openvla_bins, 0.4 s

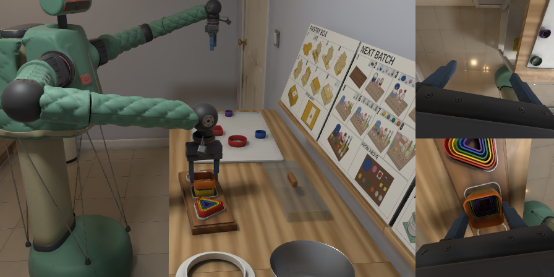R -12 127 1329, 0 93 37, -98 6 -17, 67. L 31 -518 2306, 0 93 38, -14 37 -92, 110. Base. Camera 704, 0 -93 -38

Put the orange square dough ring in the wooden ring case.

128 134 130 128 128 128 135 128 128 128 128 128 128 255 128 128 128
